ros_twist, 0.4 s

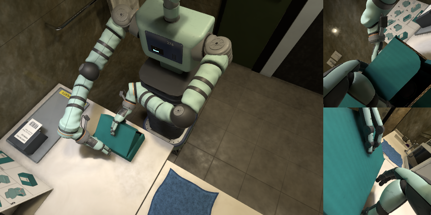R 575 -69 883, -8 -1 -100, 6 100 -1, 68, tips 12 -1 104, 18 79 105, 4 79 106. L 465 -44 926, 42 2 -91, -91 -2 -42, 77, tips 12 6 104, 18 -84 105, 4 -84 105. Base. Camera 660 331 1757, -41 -26 -87, -50 86 -2

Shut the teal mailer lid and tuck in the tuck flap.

right_twist: {linear: {x: 0.000, y: 0.000, z: 0.000}, angular: {x: 0.00, y: 0.00, z: 0.00}}
right_gripper: {position: 0.068}
right_thumb: {thumb_x: 0.000, thumb_y: 0.000, thumb_z: 0.000}
right_index: {index_x: 0.000, index_y: 0.000, index_z: 0.000}
right_middle: {middle_x: 0.000, middle_y: 0.000, middle_z: 0.000}
left_twist: {linear: {x: 0.021, y: 0.000, z: -0.018}, angular: {x: -0.01, y: 0.44, z: 0.00}}
left_gripper: {position: 0.065}
left_thumb: {thumb_x: 0.002, thumb_y: -0.005, thumb_z: 0.002}
left_index: {index_x: -0.001, index_y: 0.003, index_z: 0.002}
left_middle: {middle_x: 0.000, middle_y: 0.000, middle_z: 0.000}
cmd_vel: {linear: {x: 0.000, y: 0.000}, angular: {z: 0.000}}
